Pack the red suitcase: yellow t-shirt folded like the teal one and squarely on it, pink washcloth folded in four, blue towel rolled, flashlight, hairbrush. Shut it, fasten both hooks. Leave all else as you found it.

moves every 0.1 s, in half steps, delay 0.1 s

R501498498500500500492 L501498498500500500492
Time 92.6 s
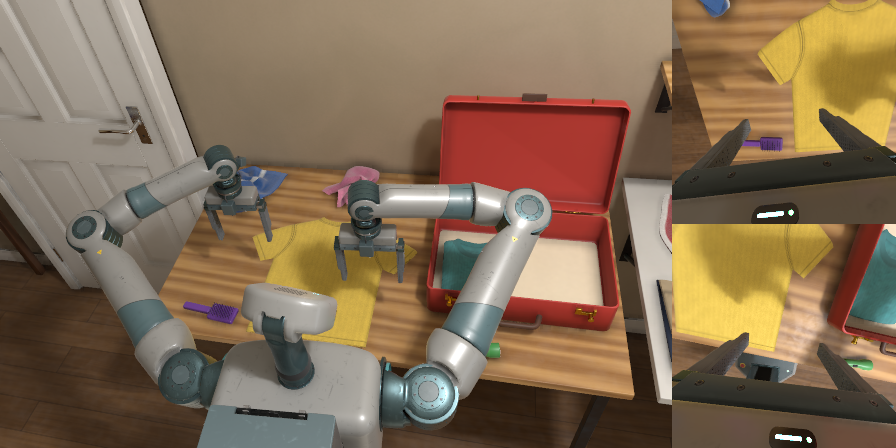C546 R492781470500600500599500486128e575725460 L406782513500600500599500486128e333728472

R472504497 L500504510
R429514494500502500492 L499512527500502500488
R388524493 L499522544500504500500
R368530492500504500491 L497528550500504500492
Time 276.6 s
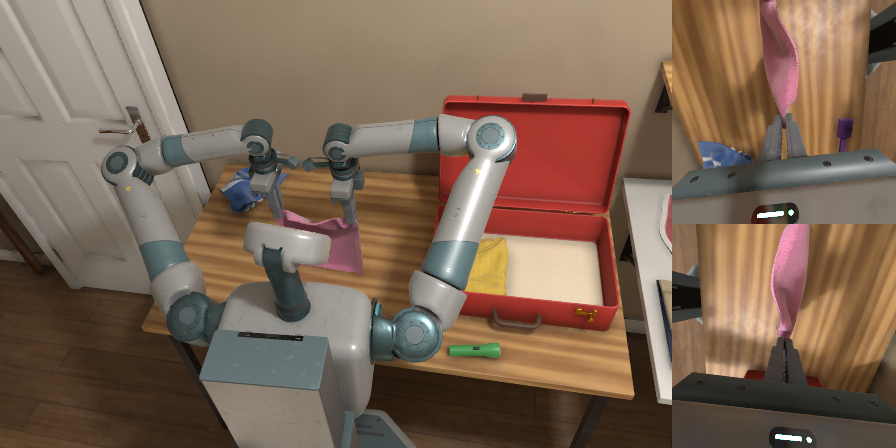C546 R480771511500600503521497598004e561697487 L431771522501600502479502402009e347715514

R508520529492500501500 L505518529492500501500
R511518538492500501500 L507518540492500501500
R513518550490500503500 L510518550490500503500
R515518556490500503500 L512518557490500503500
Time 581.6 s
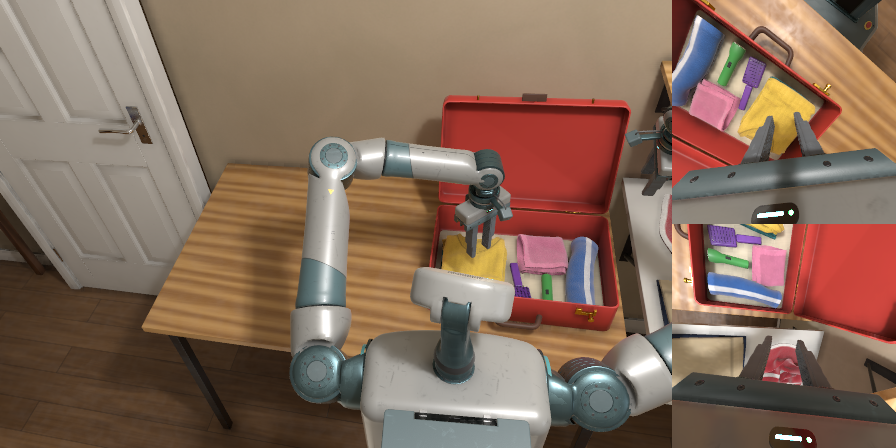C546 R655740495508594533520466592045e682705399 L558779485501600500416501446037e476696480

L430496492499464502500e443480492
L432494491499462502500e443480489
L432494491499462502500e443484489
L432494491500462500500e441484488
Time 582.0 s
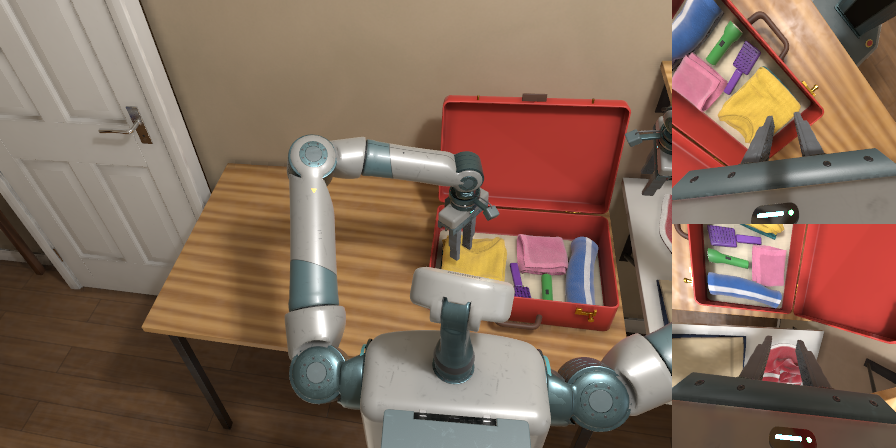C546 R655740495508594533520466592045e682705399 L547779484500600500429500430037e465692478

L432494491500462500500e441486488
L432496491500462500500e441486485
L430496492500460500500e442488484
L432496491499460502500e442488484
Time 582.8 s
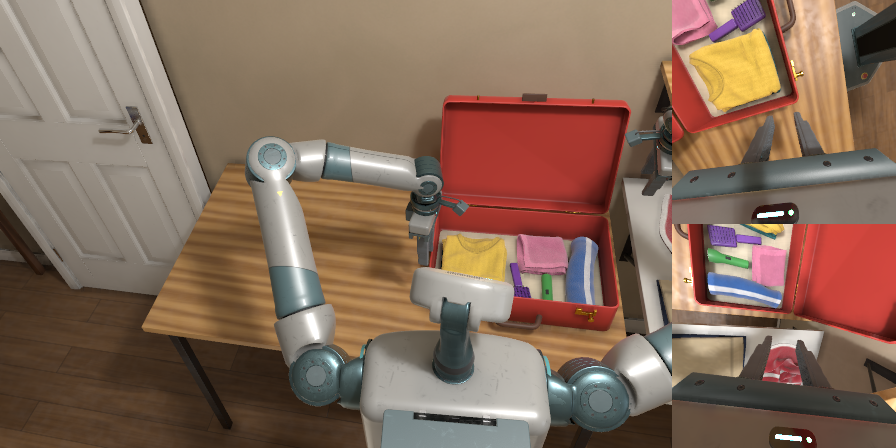C546 R655740495508594533520466592045e682705399 L525778482500600500467500406040e445687473

L430498492499458502500e443492476
L430498492500456500500e444494475
L432496494500456500500e442494474
L432498494500456500500e443496472
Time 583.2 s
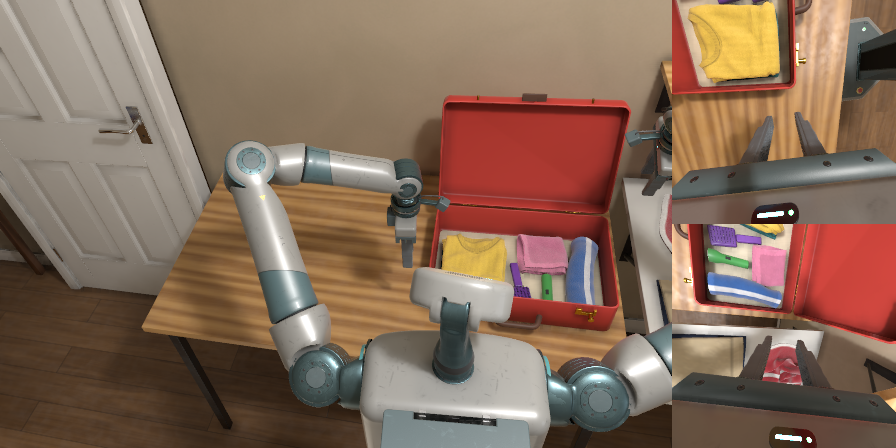C546 R655740495508594533520466592045e682705399 L514778481500600500492500400040e435685468

L432498494500456500500e445496471
L435500493499458502500e448498473
L454498495500470500500e465500481
L474498495
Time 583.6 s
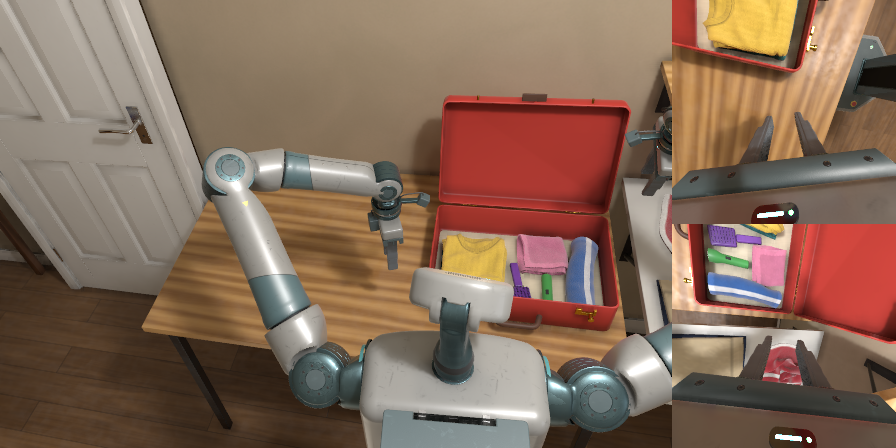C546 R655740495508594533520466592045e682705399 L503778481500600500517500401040e425684463

hold
hold
hold
hold
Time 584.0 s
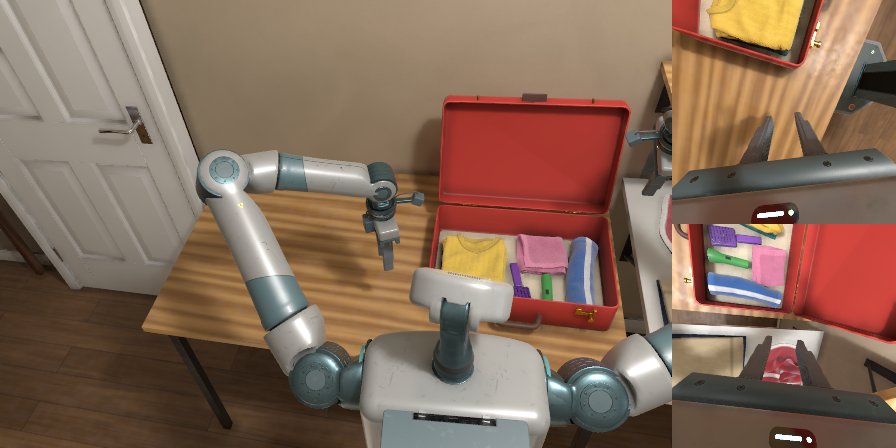C546 R655740495508594533520466592045e682705399 L501778480500600500521500402040e422684461

B496500500
B483500500
B467500500
L497494490500500500500 B454500500
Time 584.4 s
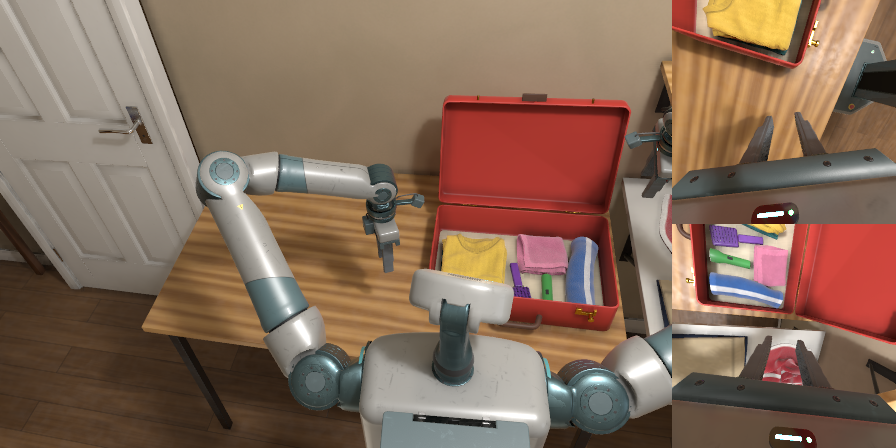C546 R654741492508594533520466592045e682705396 L501779478500600500521500402040e422684459

B452500500
B460500500
B476500500
hold
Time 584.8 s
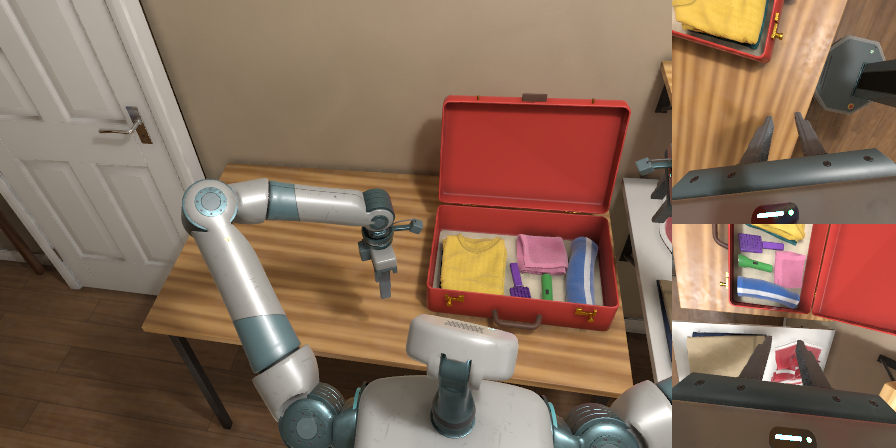C546 R651739471508594534520465591045e679705378 L498777457500600501521501402040e419684441

hold
hold
hold
hold
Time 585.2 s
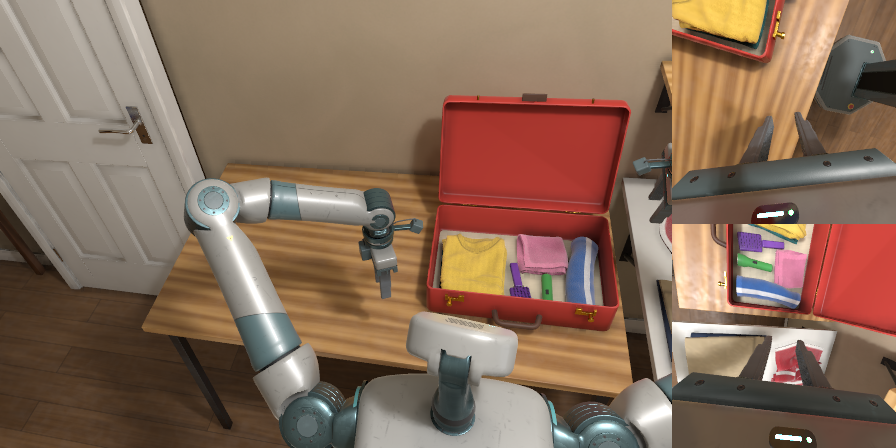C546 R652741474508594533520466592045e679705377 L498778459500600499521499402040e419684440

hold
hold
hold
hold
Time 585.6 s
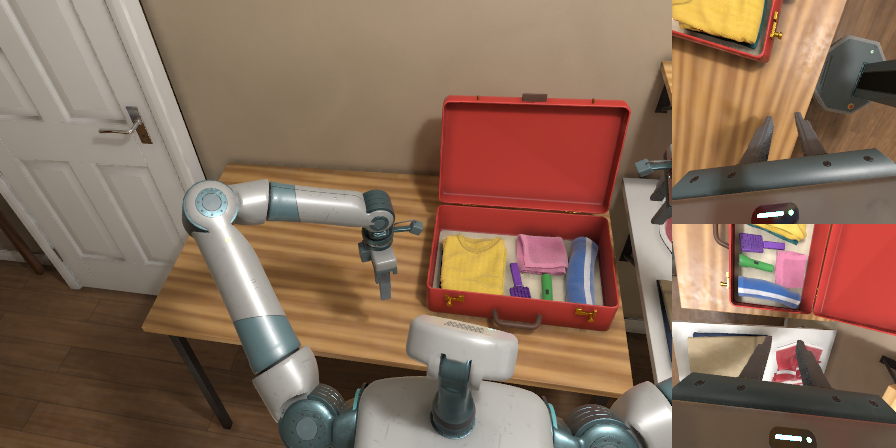C546 R652740472508594534520466592045e679705376 L498778458500600500521500402040e419684439

hold
hold
hold
hold
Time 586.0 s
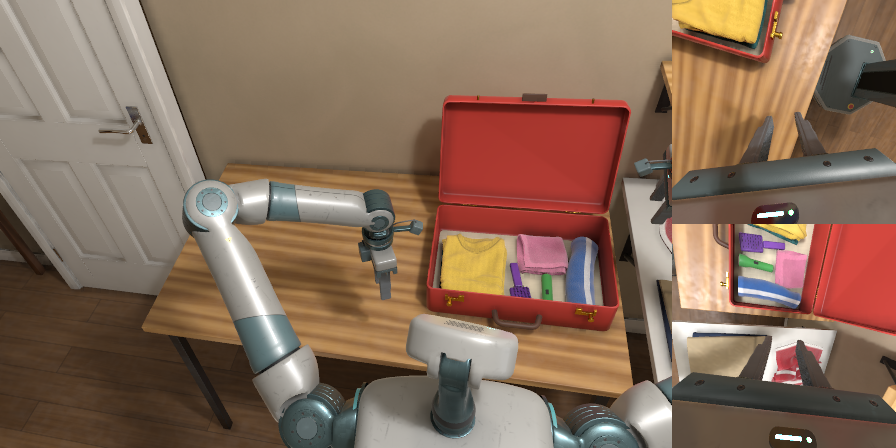C546 R652740472508594533520466592045e679705377 L498778458500600500521500402040e419684439

R498494499 L498496499
R498484499e499486504 L498486499e500490503
R497468498e499470504 L498470499e500474503
R497450498e499454504 L498452499e502456501
R497438498e496444505 L497438498e500448500
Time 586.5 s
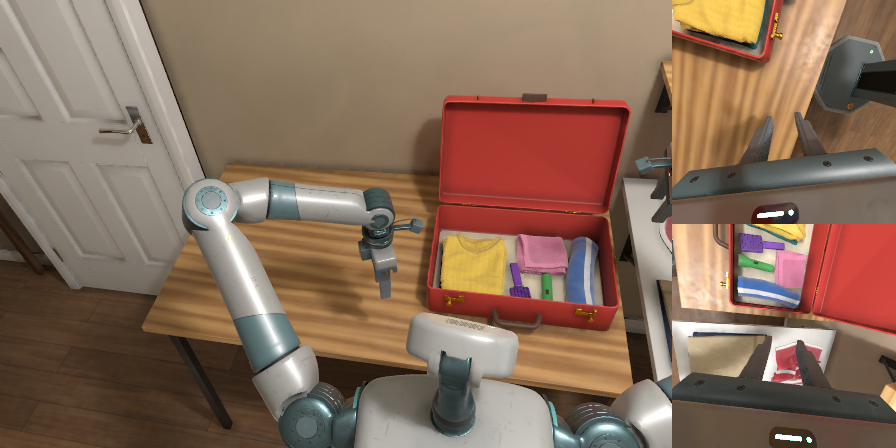C546 R652738473508594533520466592045e679704377 L498776458500600500521500402040e419682439

R497434498e496442505 L497436498e500446500
R497436498e496442505 L497436498e500446500
R497440498e498446506 L498442499e502448501
R498446499e499448504 L500446497e503450502
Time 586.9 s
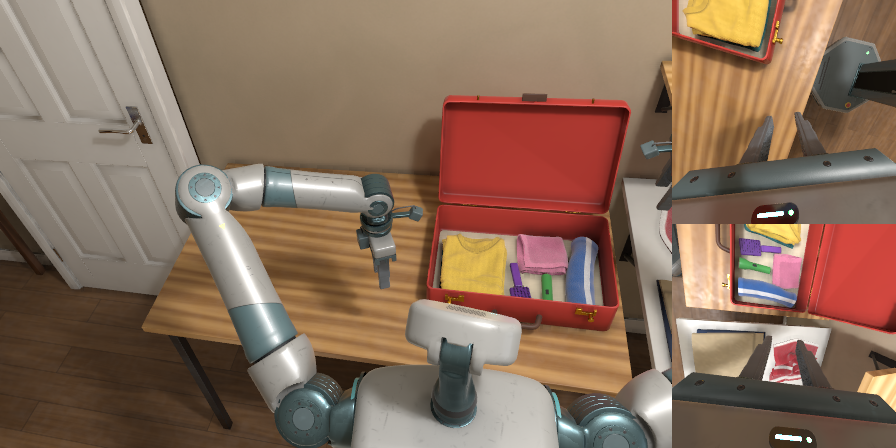C546 R652728472508594534520466592045e679694377 L498766458500600500521500402040e419673439

R498448499e499450504 L500448497e502450504
R498446499e499446504 L500446497e502450504
R497444498e499446504 L498446499e502448504
R497442498e499444504 L497444498e502448504
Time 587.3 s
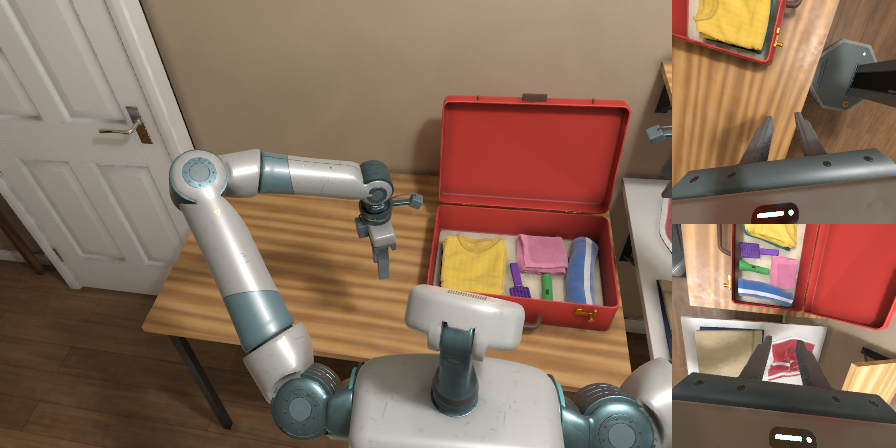C546 R652719473508594533520466592045e679686377 L498757458500600500521500402040e419664439

R497442498e499444504 L497444498e502446504
R497448498e500446503 L497450498e504448505
R497460498e500454503 L498462499e504456505
L498478499
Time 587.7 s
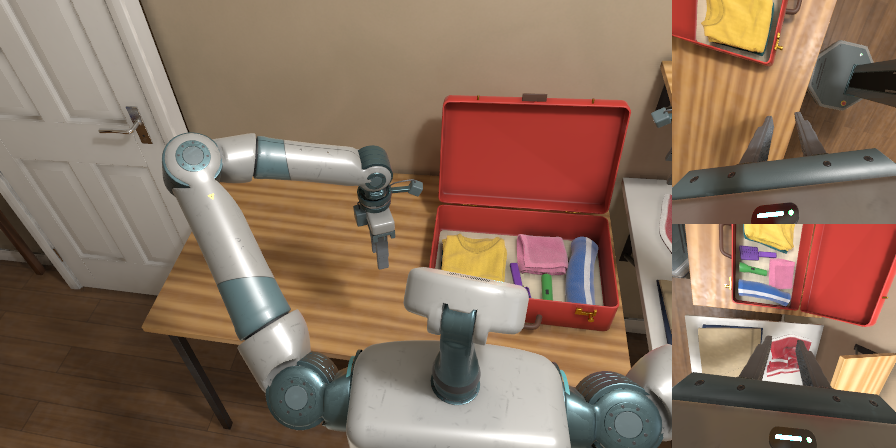C546 R652710473508594533520466592045e679676377 L498748458500600500521500402040e419655439

hold
hold
hold
hold
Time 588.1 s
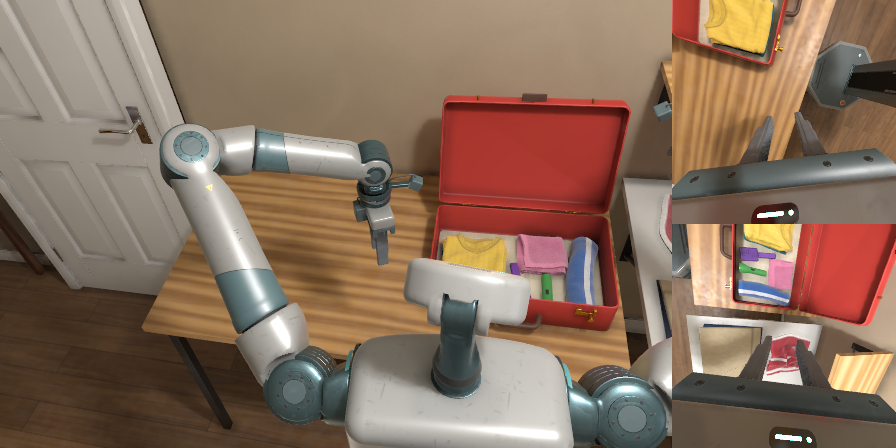C546 R652708473508594533520466592045e679673377 L498745458500600500521500402040e419652439

hold
R470480533504500498500
R444468568508500499503
R419462597512500497500
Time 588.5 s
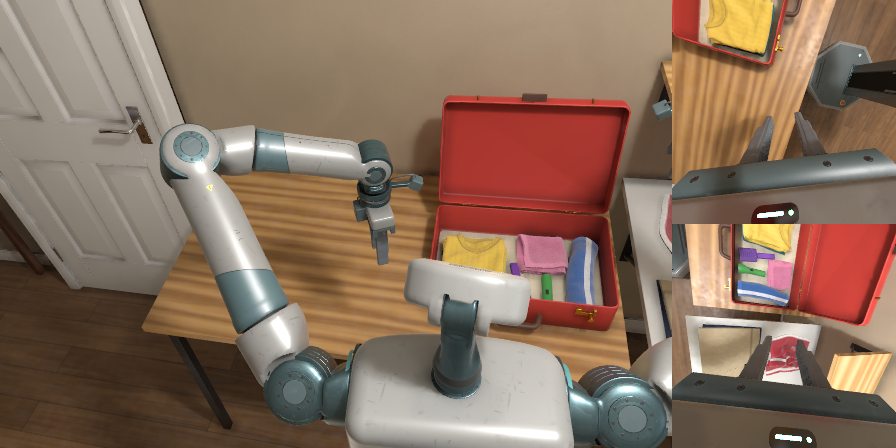C546 R650707475508594534520465591048e678673377 L498745458500600500521500402040e419652439

R412466606512500497500e441458588
R415472606512500497500e438462586
R420476605514500498500e436468584 L498498496
R424484603514500498500e434476583
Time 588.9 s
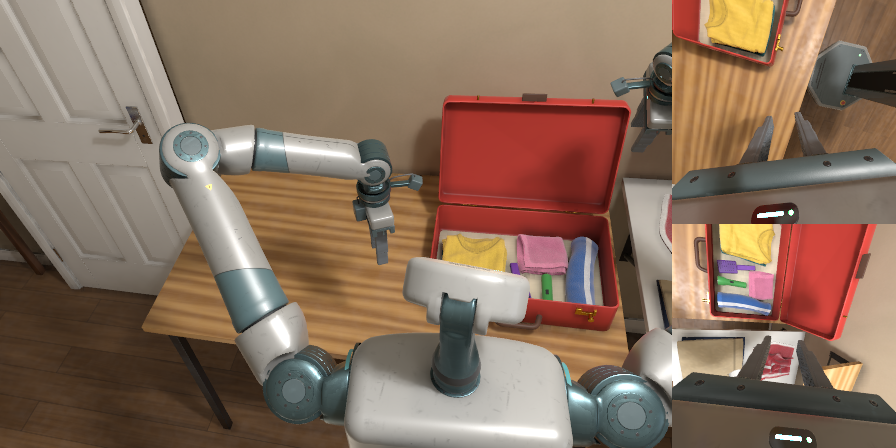C546 R636702493509591540520459589048e669665391 L498745458500600500521500402040e419652439

R426488604514500498503
R426492604512498497500
R427494606512498497500
R431500604511500498500
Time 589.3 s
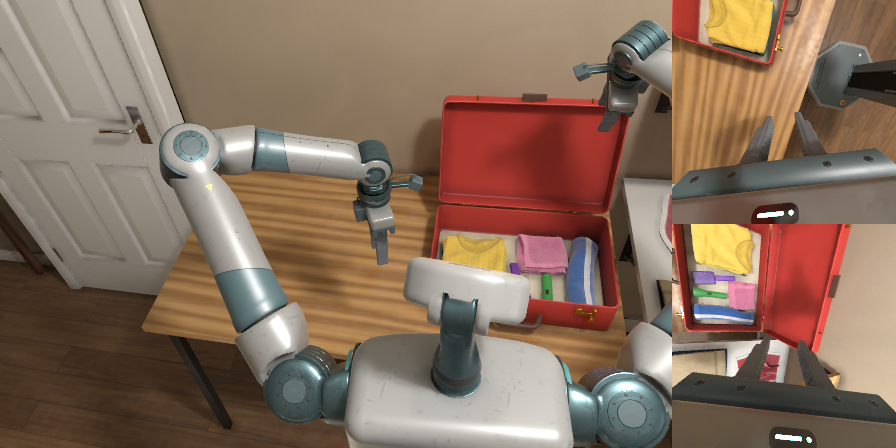C546 R624700510510588546519453586051e658662405 L498745458500600500521500402040e419651439

R433506602511500498500e421502578
R437516603511500498500e419508577
R440526602510500497500
R441538604510500497500
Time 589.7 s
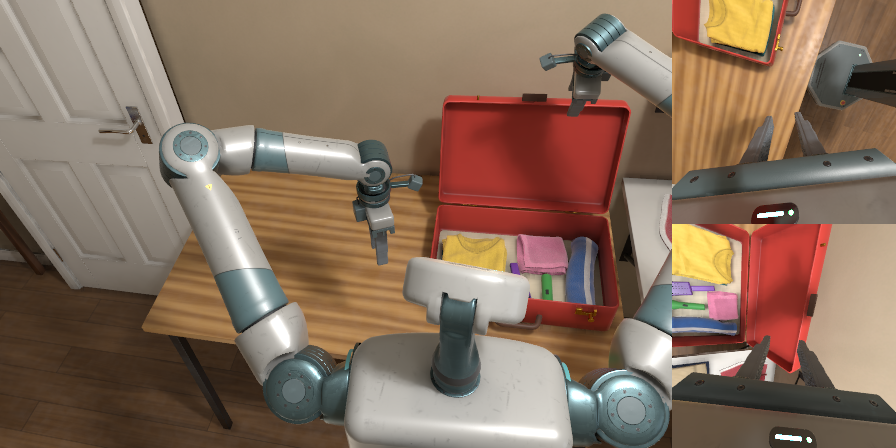C546 R613702528511585551518448583051e646662418 L498745458500600500521500402040e419651439

R443546602510500497500
R444554603508500499500
R449556597508500499500
R465542569
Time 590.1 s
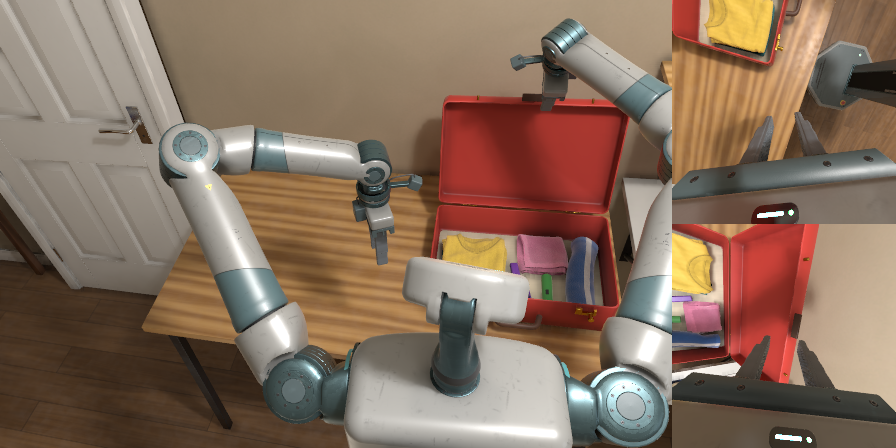C546 R604710546512583554518445581051e632667430 L498745458500600500521500402040e419651439

hold
hold
hold
hold
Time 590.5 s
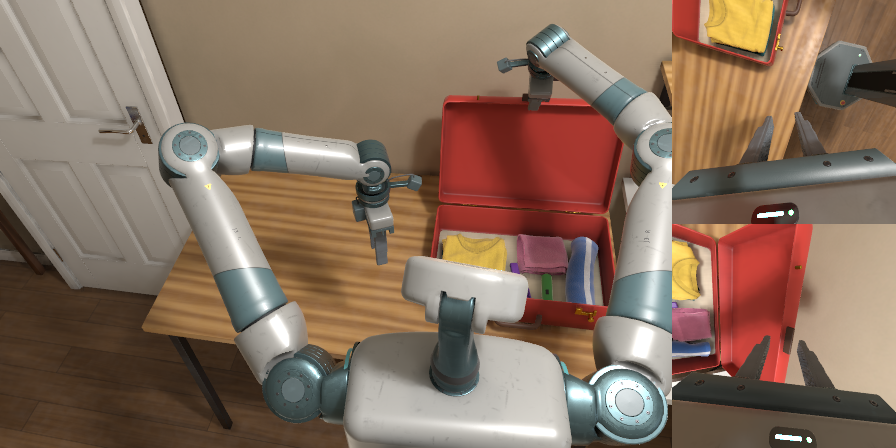C546 R600714553512582556518443580051e624671436 L498745458500600500521500402040e419651439

hold
hold
R505524519e479518514
R512546534e468534526
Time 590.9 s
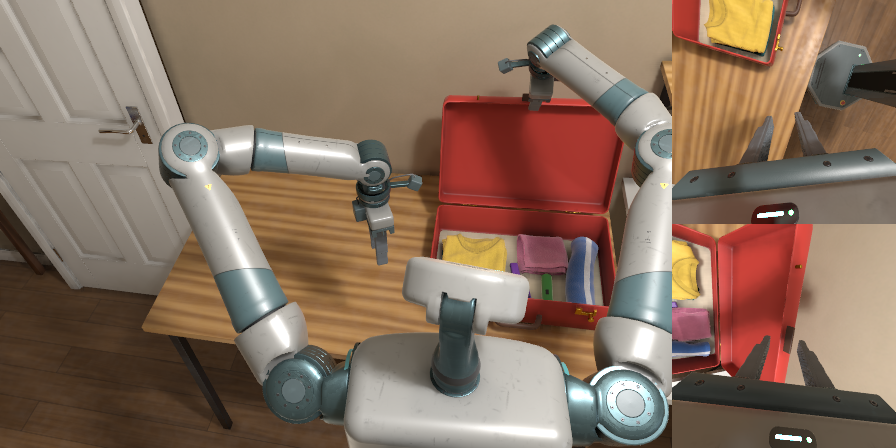C546 R601714553512582556518443580051e624671436 L498745458500600500521500402040e419651439

R514556541
R511546531
R504526511500500500500
R502508491497500500497
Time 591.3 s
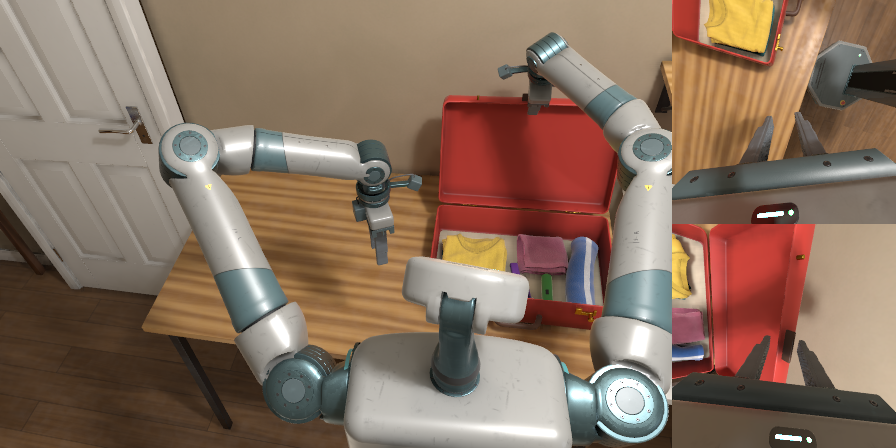C546 R603723559512582555518443580051e620676440 L498745458500600500521500402040e419651439

R497494475494500501500
R495488464490500503496
R491484453485500504500
R489480442478500506500
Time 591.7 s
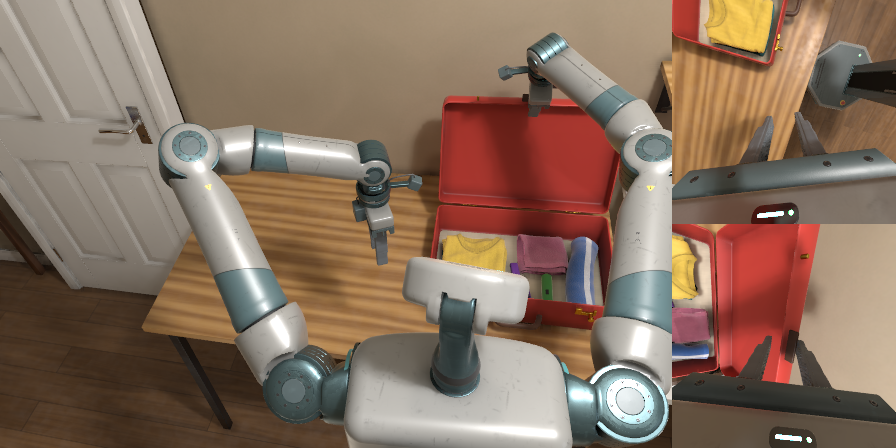C546 R602723556512584552518446582046e621676440 L498745458500600500521500402040e419651439

R485476431474500505500
R484472422470500507495
R482472418470500507500e480476500
R483476420470500507497e480478500
